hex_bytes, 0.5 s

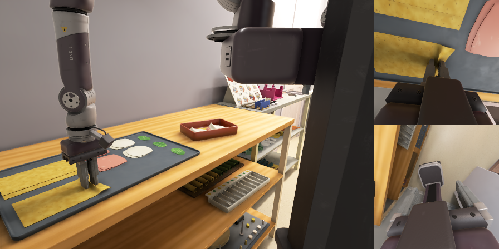R 446 97 735, 0 100 0, 100 0 -5, 94. L -254 316 522, 1 100 0, 67 -1 74, 14. Base. Camera 1195, 0 29 96, 100 -2 0

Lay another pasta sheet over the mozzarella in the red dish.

8008008008008008000007FB7E9800809807802E17800800800
